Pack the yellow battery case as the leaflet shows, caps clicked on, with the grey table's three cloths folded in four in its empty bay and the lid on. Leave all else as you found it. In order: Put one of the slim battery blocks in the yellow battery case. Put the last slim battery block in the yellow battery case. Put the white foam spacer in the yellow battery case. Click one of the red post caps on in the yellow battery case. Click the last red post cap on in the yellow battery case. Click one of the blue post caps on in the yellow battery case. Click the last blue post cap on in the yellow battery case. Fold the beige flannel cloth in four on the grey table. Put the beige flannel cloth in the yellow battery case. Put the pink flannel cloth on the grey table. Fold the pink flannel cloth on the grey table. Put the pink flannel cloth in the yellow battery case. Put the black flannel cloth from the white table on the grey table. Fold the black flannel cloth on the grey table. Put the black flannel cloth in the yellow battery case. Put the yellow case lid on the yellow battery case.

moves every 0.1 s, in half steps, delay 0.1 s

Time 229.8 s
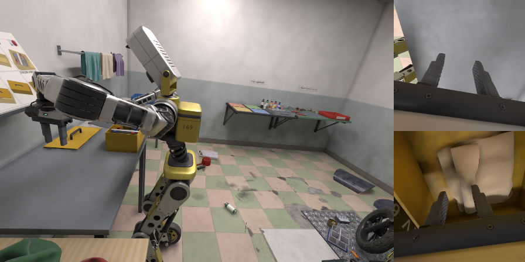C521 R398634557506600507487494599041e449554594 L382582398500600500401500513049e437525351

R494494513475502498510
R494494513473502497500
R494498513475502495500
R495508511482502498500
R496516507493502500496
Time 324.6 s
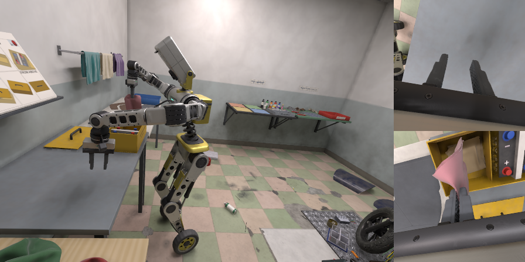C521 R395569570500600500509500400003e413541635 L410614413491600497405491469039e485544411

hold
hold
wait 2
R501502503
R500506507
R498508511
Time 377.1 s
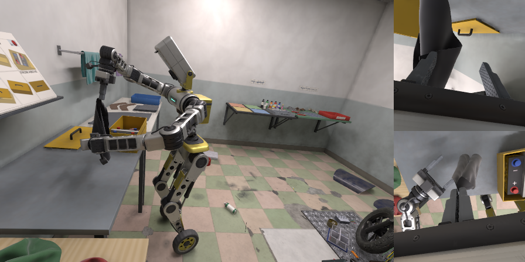C521 R390554469489598483487516598002e401527546 L384604453444534576420500441074e484568412

hold
hold
hold
hold
hold
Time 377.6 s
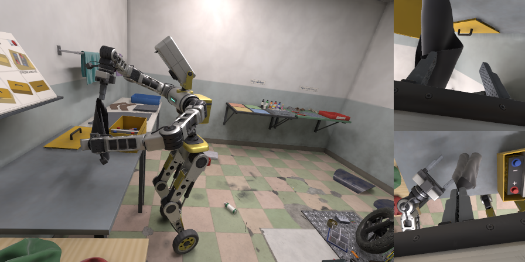C521 R390554469489598483487516598002e401527546 L384604453444534576420500441074e484568412

hold
hold
hold
hold
hold
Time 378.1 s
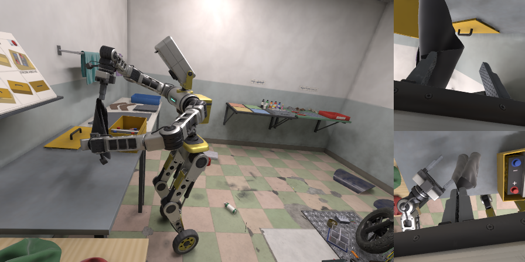C521 R390554469489598483487516598002e401527546 L384604453444534576420500441074e484568412

hold
hold
hold
hold
hold
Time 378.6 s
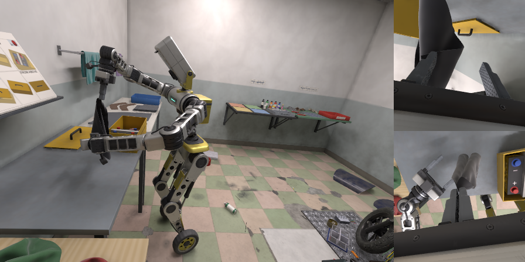C521 R390554469489598483487516598002e401527546 L384604453444534576420500441074e484568412

hold
hold
hold
hold
hold
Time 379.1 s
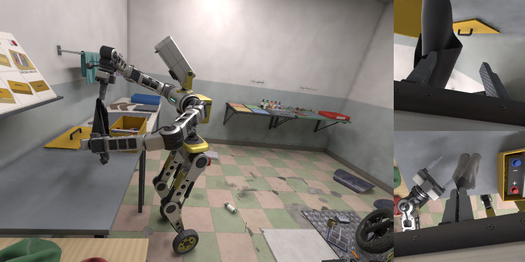C521 R390554469489598483487516598002e401527546 L384604453444534576420500441074e484568412

L501498498
L503498495500500500497
L508496491
L511494488500500500496
L512490482
L515490478500500500496
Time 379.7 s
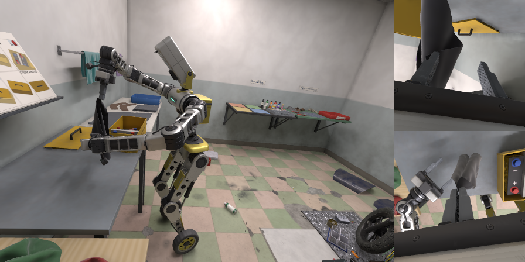C521 R390554469489598483487516598002e401527546 L385603451444534576420500441067e486568411

L516490480
L516490480
L512492482
L510494485500500500497
L508496488
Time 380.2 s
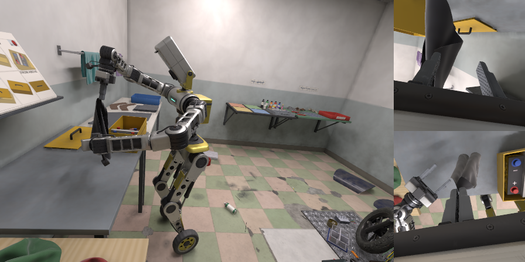C521 R390554469489598483487516598002e401527546 L389600445444534576420500441063e490566409

L506496494
hold
L500500500
hold
hold
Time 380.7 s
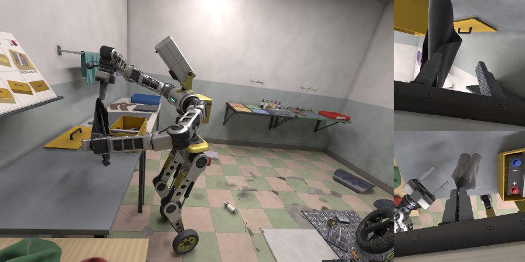C521 R390554469489598483487516598002e401527546 L390600444444534576420500441060e491566409

hold
hold
hold
hold
hold
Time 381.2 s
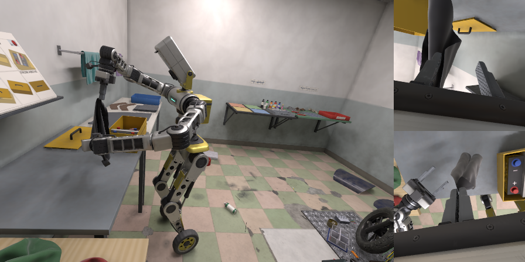C521 R390554469489598483487516598002e401527546 L390600444444534576420500441060e491566409

hold
hold
hold
hold
hold
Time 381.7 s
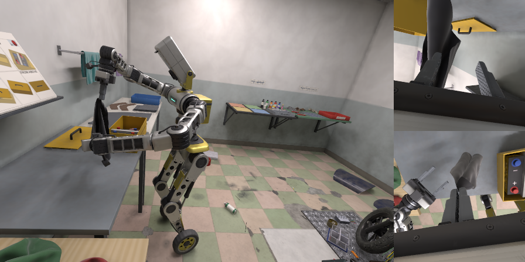C521 R390554469489598483487516598002e401527546 L390600444444534576420500441060e491566409

hold
hold
hold
hold
hold
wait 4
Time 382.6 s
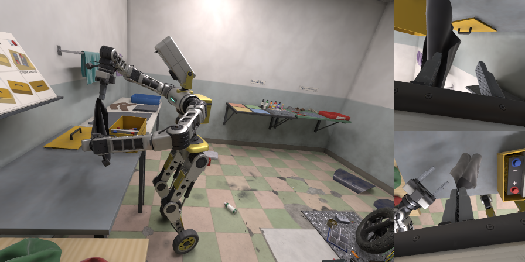C521 R390554469489598483487516598002e401527546 L390600444444534576420500441060e491566409

hold
hold
hold
hold
hold
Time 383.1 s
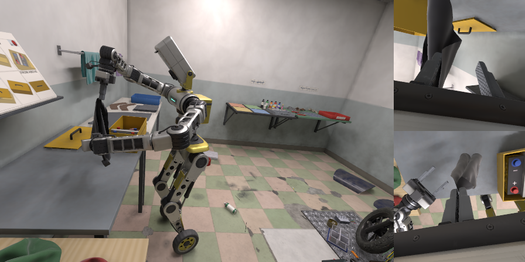C521 R390554469489598483487516598002e401527546 L390600444444534576420500441060e491566409

hold
hold
hold
hold
hold
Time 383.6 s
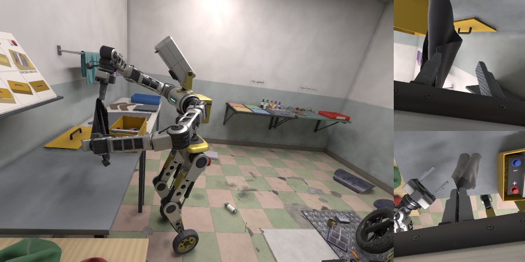C521 R390554469489598483487516598002e401527546 L390600444444534576420500441060e491566409

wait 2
L502500501
L504500501500496500497
L507500500500492500500
R502500501 L511498502500490500497
L514498504500488500500
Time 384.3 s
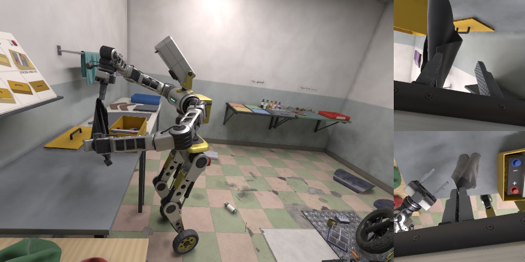C521 R390554469489598483487516598002e401527546 L391600444441534573422500437054e494565408

L518498502500484500495
L522498503500480500500
L525498505500476500494
L530498506500474500500
L533496505500472500495
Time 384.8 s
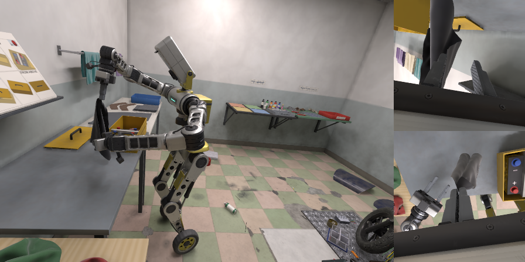C521 R390554470489598483487516598002e401527546 L397599445428534561435500424043e505563407

L530496508500470500500
L524496511500470500496
L517498514500474500500
L509498518500476500500
L504498522502476501497e476448500
